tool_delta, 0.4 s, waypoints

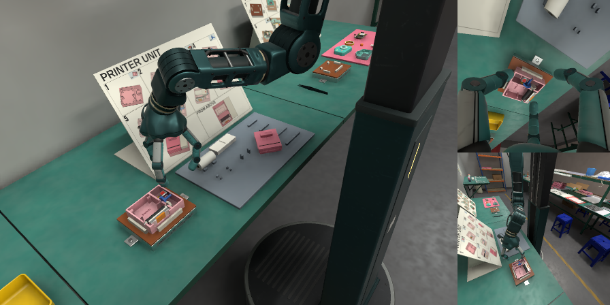R -167 492 576, -1 98 -19, 78 -11 -61, 78, tips 0 -47 153, 41 24 153, -41 24 153. Base. Camera 590, -5 62 79, 100 7 0

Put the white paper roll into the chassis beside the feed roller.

R633457496553518499502t500500500i501500500m499500500
